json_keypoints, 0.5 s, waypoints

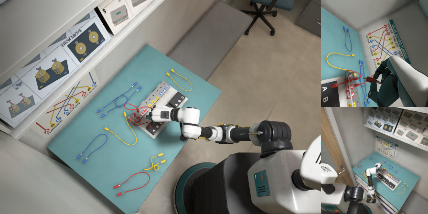R 476 -343 199, 30 -42 -86, 95 12 28, 2, tips 18 34 106, 19 56 108, 6 45 63, -10 43 56, -22 42 51. Base. Camera 497 86 1272, -5 -41 -91, -100 0 5
{"arm": {"points": [440.0, -293.3, 302.0, 466.1, -344.8, 196.2, 486.8, -342.1, 202.3], "thumb": [17.5, 33.9, 106.4], "index": [18.5, 56.2, 108.1], "middle": [6.3, 45.2, 63.0], "ring": [-9.9, 43.2, 56.1], "little": [-21.8, 42.2, 51.2]}, "base": [0.0, 0.0, 0.000]}

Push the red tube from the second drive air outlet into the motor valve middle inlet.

{"arm": {"points": [363.2, -317.3, 194.0, 377.8, -416.5, 127.4, 397.4, -413.4, 130.0], "thumb": [18.5, 40.3, 103.5], "index": [19.8, 49.6, 104.4], "middle": [6.3, 45.3, 62.9], "ring": [-10.0, 43.4, 55.8], "little": [-21.6, 42.2, 51.4]}, "base": [0.0, 0.1, 0.000]}
